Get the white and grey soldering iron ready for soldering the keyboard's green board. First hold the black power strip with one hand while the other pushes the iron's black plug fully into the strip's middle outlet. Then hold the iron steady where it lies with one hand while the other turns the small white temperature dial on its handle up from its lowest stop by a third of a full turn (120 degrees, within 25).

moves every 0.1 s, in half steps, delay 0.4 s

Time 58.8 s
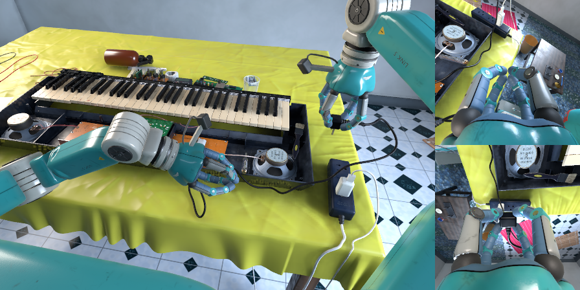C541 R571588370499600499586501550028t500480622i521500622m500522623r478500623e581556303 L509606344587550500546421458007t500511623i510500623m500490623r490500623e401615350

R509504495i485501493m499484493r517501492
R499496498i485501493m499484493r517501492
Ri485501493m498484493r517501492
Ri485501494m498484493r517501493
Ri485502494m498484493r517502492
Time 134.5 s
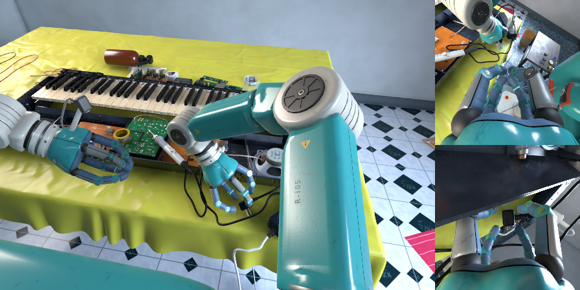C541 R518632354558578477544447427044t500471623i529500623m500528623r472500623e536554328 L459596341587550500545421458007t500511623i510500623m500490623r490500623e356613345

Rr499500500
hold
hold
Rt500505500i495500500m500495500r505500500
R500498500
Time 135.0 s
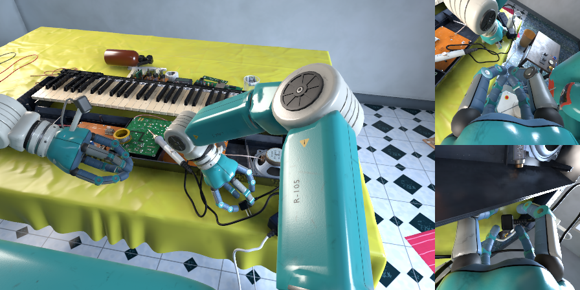C541 R519632354560578482546448427045t500470623i529500623m500529623r471500623e536553328 L459596341587550500545421458007t500511623i510500623m500490623r490500623e356613345

Rt500505500i495500500m500494500r505500500
Rt500501499i498500499m500498499r502500499
R499498498t500505499i493500498m500493498r506500498
Rt500508497i489500496m500488495r511500496
Rt500510496i486500494m500485494r514500494
Ri490500496r513500495
hold
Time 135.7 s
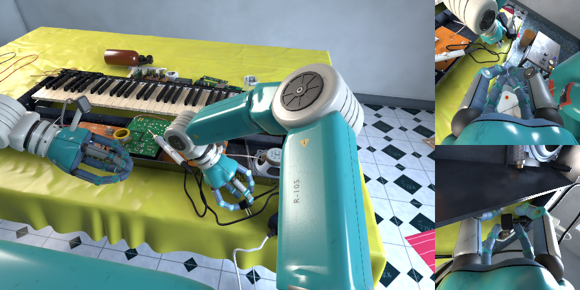C541 R519632355560578482545448427032t500477622i522500622m500523623r477500622e536553328 L459596341587550500545421458007t500511623i510500623m500490623r490500623e356613345

Rt500493504i510500505m500501501r499500501
Rt500496504i506500505m500502501r497500501
Rt500498504i504500505m500502501
Rt500503501i499500502
Rt500504500i496500500
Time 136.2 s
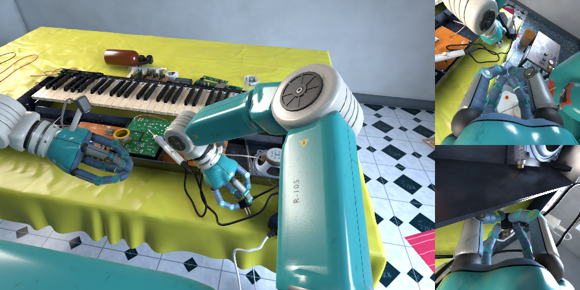C541 R519632355560578482545448427024t500484620i512500619m500522622r478500622e536553328 L459596341587550500545421458007t500511623i510500623m500490623r490500623e356613345

Rt500505500i495500500
Rt500505500i495500500
Rt500505500i495500500
Rt500505500i494500500
Rt500505500i494500500
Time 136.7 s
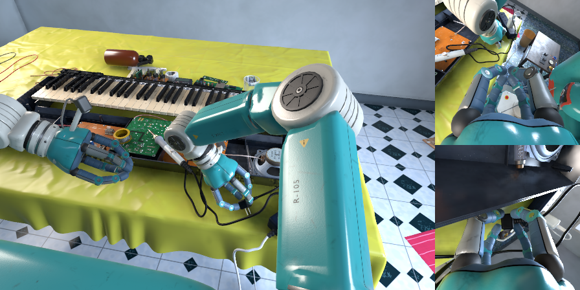C541 R519632355560578482545448427025t500486623i514500623m500524623r475500623e536553328 L459596341587550500545421458007t500511623i510500623m500490623r490500623e356613345

Rt500505500i499500499
Rt500505500i500500499
Ri498500499m500499500
Rt500503497i491500496m500493497r506500498
Rt500506495i486500493m500488495r510500496
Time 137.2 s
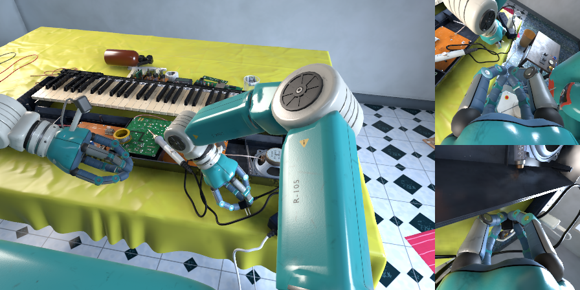C541 R519632355560578482545448427019t500492623i510500624m500524623r475500623e536553328 L459596341587550500545421458007t500511623i510500623m500490623r490500623e356613345

Rt500504497i489500495m500491497r508500498
Rt500505497i489500494m500490496r508500497
Rt500506497i487500493m500489496r510500497
R501494497502500504500t500507495i485500491m500486494r512500495
Rt500508495i483500490m500484493r514500494
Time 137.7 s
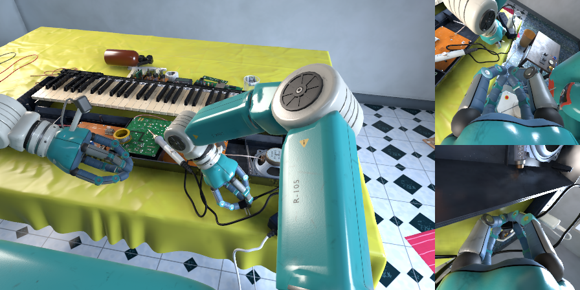C541 R519632355560578482545448427014t500495622i507500623m500522623r478500622e536553328 L459596341587550500545421458007t500511623i510500623m500490623r490500623e356613345

Rt500509494i482500488m500483492r515500493
Ri482500488m500483492r515500493
Rt500504498i488500494m500490496r508500497
R501494497502500499500t500503498i489500494
R500486496506500499500t500507496i483500490m500485493r514500494
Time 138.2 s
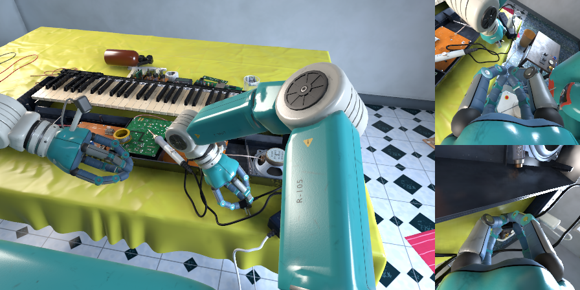C541 R519632354559579483546450427012t500496621i507500623m500522622r478500622e537552328 L459596341587550500545421458007t500511623i510500623m500490623r490500623e356613345

R499478494513500498500t500510494i480500487m500481491r517500492
R498476492514500497500t500512492i477500484m500478489r520500490
R499482494510500497500m500479489
Rt500507496i482500489m500484493r514500494
Rt500506496
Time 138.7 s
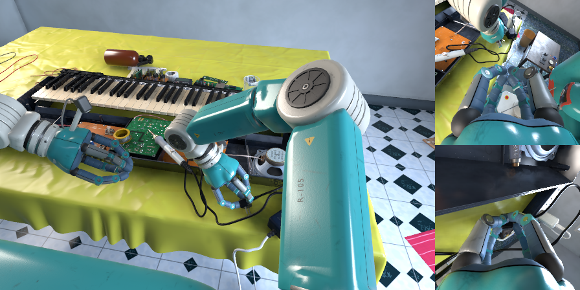C541 R519629354560579488546454424011t500497621i507500623m500522622r478500622e537550327 L459596341587550500545421458007t500511623i510500623m500490623r490500623e356613345

hold
R499500498
R498508501496500500500
R500516504492500502500
R500518504490500503500
R501512502492500502500
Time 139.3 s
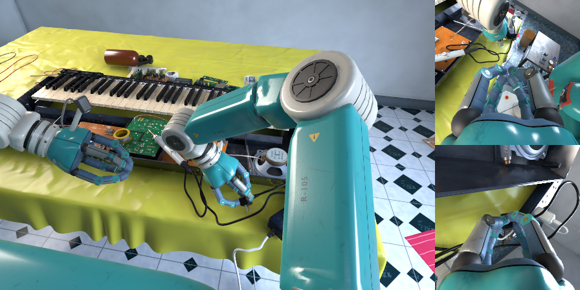C541 R519628353561579490545455423011t500498620i507500623m500521623r479500622e537548326 L459596341587550500545421458007t500511623i510500623m500490623r490500623e356613345

R500504500
hold
hold
Rt500506496i484500489m500485493
Rt500496500i494500495m500491496r508500497
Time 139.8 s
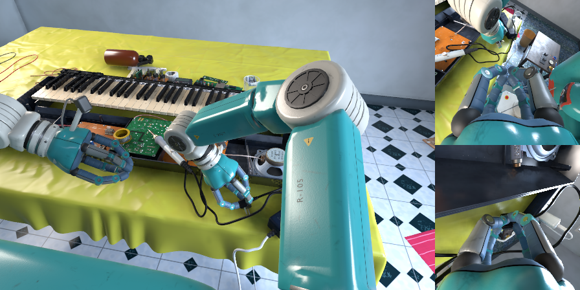C541 R519632354560579485546451426011t500498620i507500623m500521623r479500622e537552328 L459596341587550500545421458007t500511623i510500623m500490623r490500623e356613345

Rt500483502i511500499m500500499r499500500
Rt500476503i520500501m500506501r494500501
Ri519500501m500506501r494500501
Rm500506501r495500501
Rt500496500m500503500
Rm500501500r499500500
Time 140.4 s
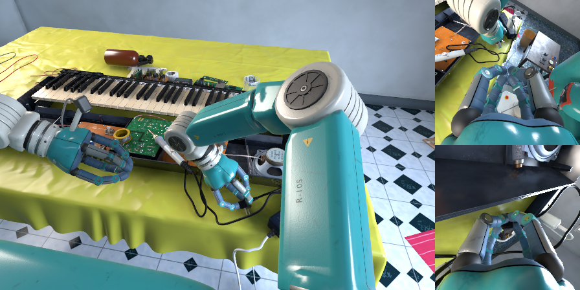C541 R519632355560579485546451426027t500484622i514500622m500524623r476500623e537552328 L459596341587550500545421458007t500511623i510500623m500490623r490500623e356613345

R497496499
R491488500
R487480502
R491474500496504500500
R501472497489508501500t500502500i498500500m500498500r502500500
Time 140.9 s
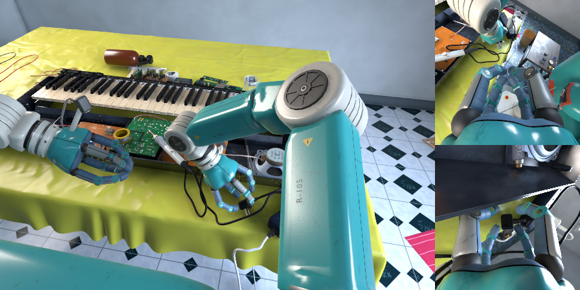C541 R518632355560579485546451426043t500472623i527500623m500528623r472500623e536552328 L459596341587550500545421458007t500511623i510500623m500490623r490500623e356613345

R514478497484510499500t500506498i492500498m500492498r508500498
R522484495481512498500t500504500i496500500m500496500r504500500
R521486494484512499500t500506498i491500497m500491497r509500497
R518488495488510499500t500499501i501500501m500501501r499500501
R510492497493504499500t500499501m500501501r499500501
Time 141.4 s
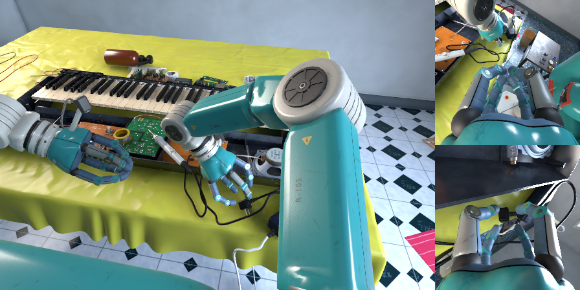C541 R519626354558577474541444428036t500476622i524500622m500525623r476500623e536551327 L459596341587550500545421458007t500511623i510500623m500490623r490500623e356613345

R504496498t500498501
hold
hold
R504504496503492505500t500505500i495500500m500495500r505500500
R510512493505486509500
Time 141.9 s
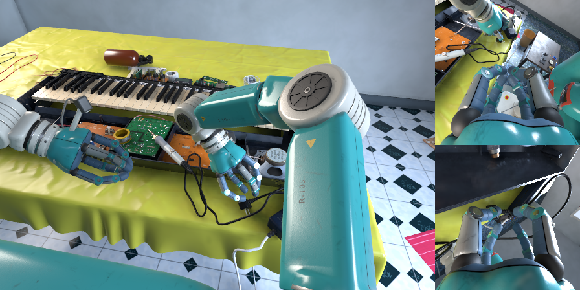C541 R522624354557574465538439431034t500476623i523500623m500523623r477500623e538553328 L459596341587550500545421458007t500511623i510500623m500490623r490500623e356613345

R512516492506488508500t500505500i495500500m500495500r505500500
R510516493504492504500t500504499i494500498m500494498r506500498
R510514493t500509496i487500494m500487494r511500495
R511514495t500501500i499500500m500499500r496500502
R506512495t500499501i499500502m500498502r499500503
Ri501500503m500501503
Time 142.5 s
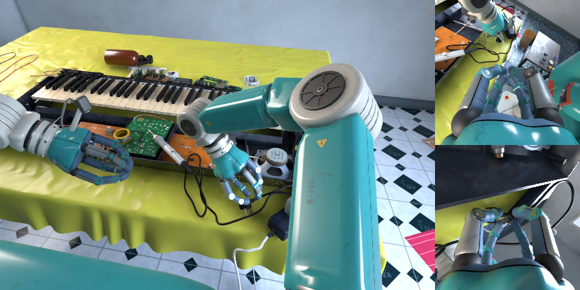C541 R524627352556578473546443432023t500482623i518500623m500518623r486500621e542552326 L459596341587550500545421458007t500511623i510500623m500490623r490500623e356613345

Ri498500501m500497501r499500503
Rt500499500i495500500m500495500r501500502
Ri495500500m500495500r501500502
Ri495500500m500495500r502500502
Ri495500500m500494500r503500501
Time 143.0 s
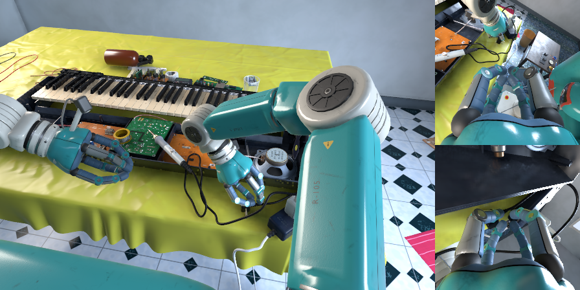C541 R525630352556578473547443432018t500482623i514500623m500514623r490500621e544553326 L459596341587550500545421458007t500511623i510500623m500490623r490500623e356614345

Ri495500500m500494500r504500501
Ri494500500m500494499r504500500
Rt500504499i494500497m500492496r505500497
Rt500509497i488500493m500486492r511500493
Rr511500493
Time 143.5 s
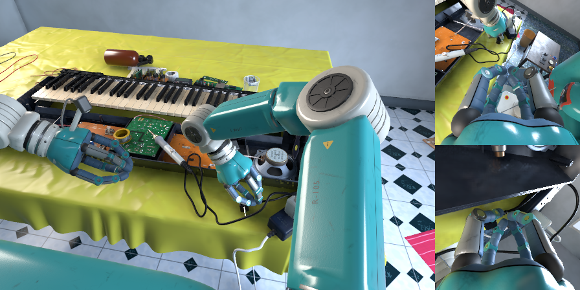C541 R525630352556578473547443432014t500482623i508500624m500509625r493500623e544553326 L459596341587550500545421458007t500511623i510500623m500490623r490500623e356613345

Rm500486492
hold
hold
hold
R500486500i492500495m500488493r509500495
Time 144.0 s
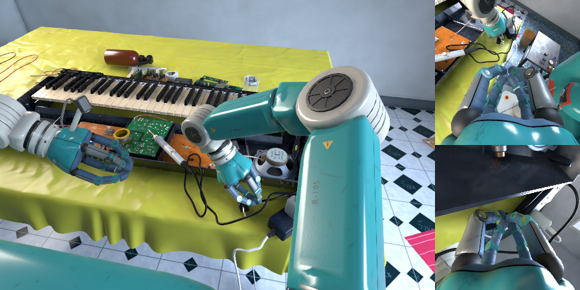C541 R525630352556578473547443432009t500486622i505500623m500507625r495500623e543553326 L459596341587550500545421458007t500511623i510500623m500490623r490500623e356613345

R499474498501500502500t500503499i499500497m500496496r502500497
R493472499503498510500t500499501i507500500m500504498r494500500
R486478498505496518500i508500500m500506499r491500500
R479484499507494523500t500489502i516500501m500514500r484500501
R478490500509492527500t500484501i519500501m500519500r480500501
R478496500510492529500
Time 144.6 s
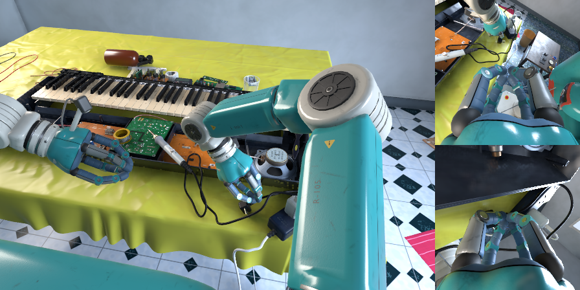C541 R525626352554580474549445432007t500488622i507500622m500509624r494500622e545551325 L459596341587550500545421458007t500511623i510500623m500490623r490500623e356613345

R479498499509494527500m500510500r490500500e528492484
R482496500509496522500
R484494499507496519500
R490496498504496512500
hold
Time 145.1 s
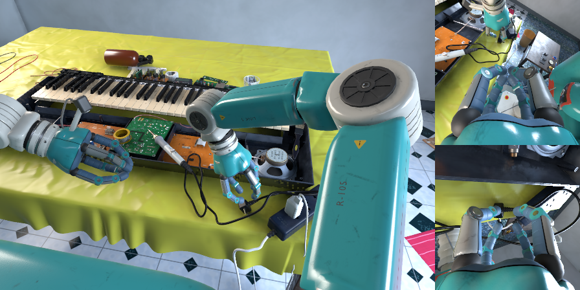C541 R519625353534593484565465432042t500472623i527500624m500527623r473500623e553548321 L459596341587550500545421458007t500511623i510500623m500490623r490500623e356614345

hold
hold
R500506496495496491500t500502500i498500500m500499500r501500500
R499514494491492482500i499500500
R500520496491490478500
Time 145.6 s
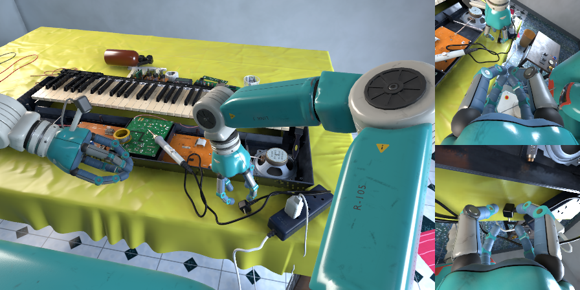C541 R516624353526596488569473433044t500471623i529500624m500529623r471500623e556547319 L459596341587550500545421458007t500511623i510500623m500490623r490500623e356614345

R502520495492488479500r501500500
R505520493495492487500
R508520494
R508518494
R508514494
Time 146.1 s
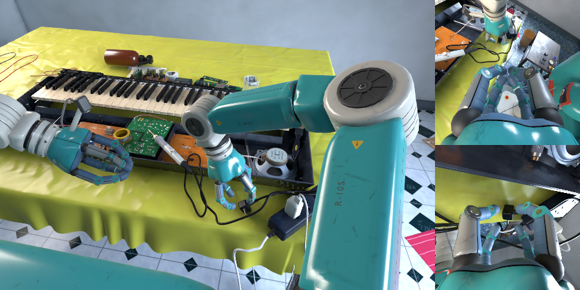C541 R517629352540590484569459440042t500473623i528500624m500528623r472500623e548550323 L459596341587550500545421458007t500511623i510500623m500490623r490500623e356614345

hold
hold
Rt500505500i495500500m500496500r504500500
Rt500506500i494500500m500495500r505500500
Rt500506500i494500500m500495500r505500500
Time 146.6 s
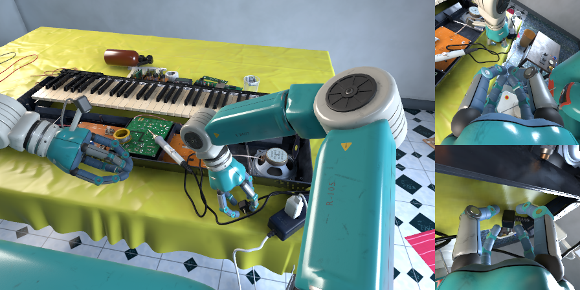C541 R519633351542589484568457441041t500473623i528500624m500528623r473500623e549552324 L459596341587550500545421458007t500511623i510500623m500490623r490500623e356614345

Rt500506500i494500500m500495500r505500500
Rt500506500i494500500m500495500r505500500
R500498500t500506500i494500500m500499500r505500500
Rt500503498i495500498m500495498r504500498
Rt500507496i489500494m500487494r511500495
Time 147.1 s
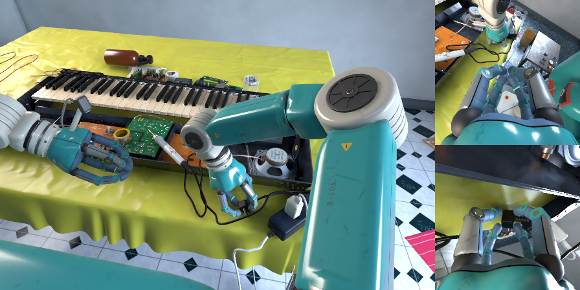C541 R519633351542589484568457441030t500480623i522500624m500523623r478500623e549552324 L459596341587550500545421458007t500511623i510500623m500490623r490500623e356614345

Rt500511493i483500490m500479490r517500491
Rt500512494i483500491m500478490r518500491
Rm500479490
Rt500508496m500478489
Ri485501493m500479490r515501493
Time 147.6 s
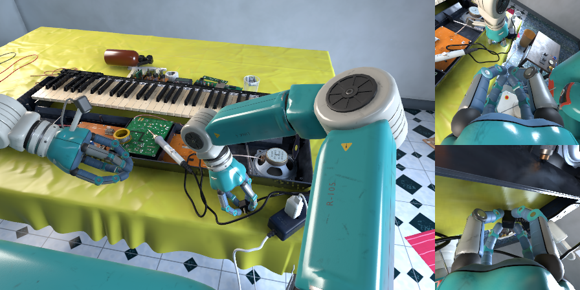C541 R519633351542589484568457441026t500484623i518500623m500522623r480500623e549552324 L459596341587550500545421458007t500511623i510500623m500490623r490500623e356614345

Ri485501493r515501493
Ri485501493r515501493
Ri485502492m500478489r515502493
Ri485502492r515502493
R499492498t500507497i485502492r515502493
R499472498i485502492r515502493
